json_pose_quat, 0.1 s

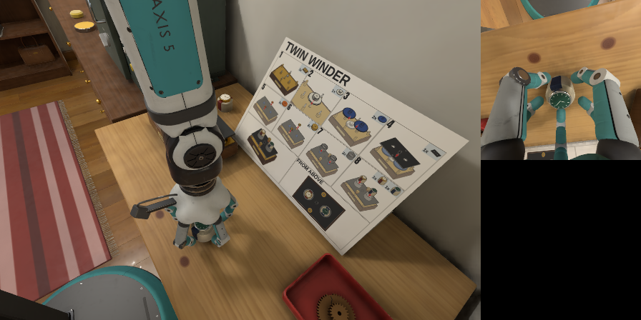R 452 -14 36, 0 0 -100, 83 55 0, 64, tips 0 -40 147, 38 -13 146, 24 33 147, -23 33 147, -38 -12 147. Camera 396 -240 505, 33 57 -76, 89 -45 5
{"arm": {"position": [0.452, -0.014, 0.036], "rotation": [0.001, -0.474, -0.880, -0.001], "gripper": 0.064, "thumb": [0.000, -0.040, 0.147], "index": [0.038, -0.013, 0.146], "middle": [0.024, 0.033, 0.147], "ring": [-0.023, 0.033, 0.147], "little": [-0.038, -0.012, 0.147]}}

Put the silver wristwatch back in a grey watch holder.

{"arm": {"gripper": 0.059, "thumb": [0.000, -0.036, 0.147], "index": [0.035, -0.012, 0.146], "middle": [0.022, 0.030, 0.147], "ring": [-0.021, 0.030, 0.147], "little": [-0.035, -0.011, 0.147]}}
